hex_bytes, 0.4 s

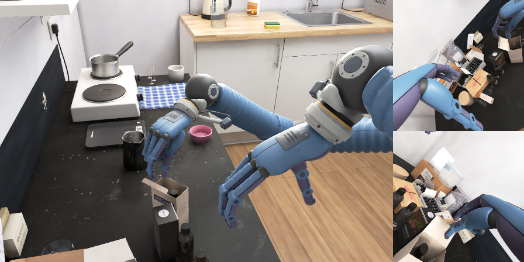R -85 486 609, -30 89 -35, -51 -46 -73, 18, tips 16 17 145, 15 63 142, 6 36 80, -9 31 70. L 121 371 385, 0 100 0, 98 0 20, 116, tips 15 27 139, 23 -111 142, 6 -111 142, -11 -111 137. Camera 1455, 0 52 85, 100 -1 0

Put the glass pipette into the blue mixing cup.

7706717F58817957FDF4780782E8078027DC803800800800800800800805801800800800802000800800800800800800800800800800800800
